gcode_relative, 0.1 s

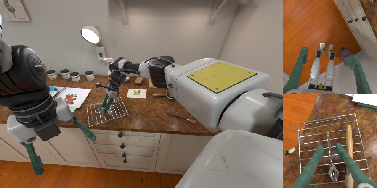R 767 -244 38, 15 48 -87, 96 -29 0, 36. L 433 -9 264, 0 0 -100, 0 -100 0, 124. Camera 166 -57 596, 60 -52 -60, -66 -75 0

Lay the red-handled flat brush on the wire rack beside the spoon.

T1 G91 G1 X0.0 Y0.0 Z0.0 A0.0 B0.0 C0.0 S40.0
